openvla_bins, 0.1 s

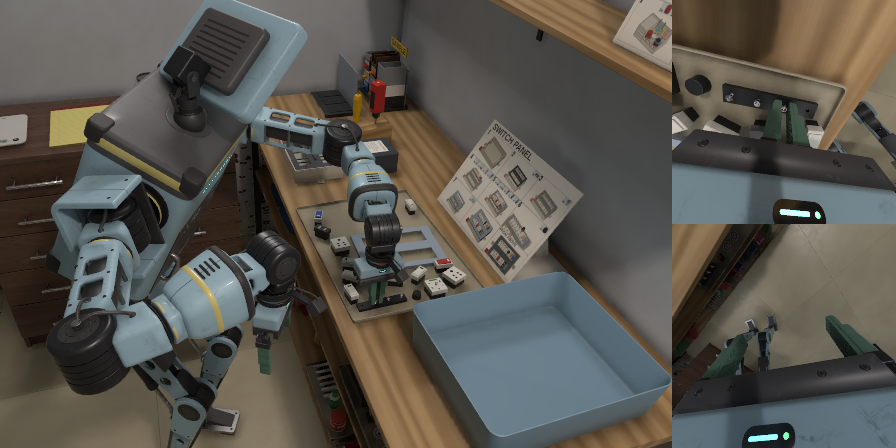R -113 223 1103, -4 81 59, -21 57 -79, 110. L 98 183 1453, -3 81 58, -94 17 -28, 9. Base. Camera 1027, 4 -81 -59

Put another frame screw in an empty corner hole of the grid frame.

128 128 128 128 128 128 255 128 128 128 128 128 128 0 128 128 128
